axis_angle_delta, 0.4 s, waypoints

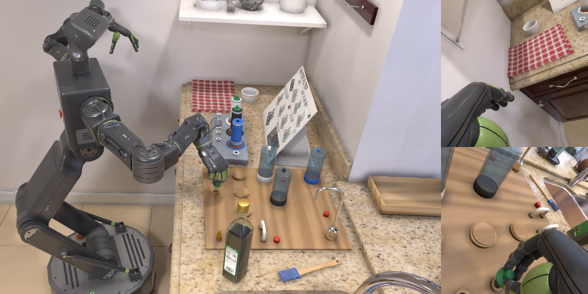R 400 -418 66, 0 0 -100, 41 -91 0, 5, tips 15 37 124, 24 60 125, 6 54 125, -10 41 57, -22 41 51. L 259 403 251, 0 -1 -100, -100 0 0, 96, tips 15 12 123, 21 -106 124, 4 -106 125, -13 -107 122, -28 -104 102. Base. Camera -107 -1470 1022, 36 74 -57, 92 -39 7

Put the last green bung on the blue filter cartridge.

right position: 4.0 5.1 7.0; rotation: 0.00 -0.01 1.00 10.2; gripper: 0.0; thumb: 0.1 0.8 -0.3; index: -0.1 -0.5 -0.1; middle: 0.0 -0.3 -0.1; ring: -0.1 0.1 -0.1; little: 0.1 0.0 0.0
left position: 0.0 0.0 0.0; rotation: -1.00 0.03 -0.05 0.1
base: 0.0 0.0 0.0
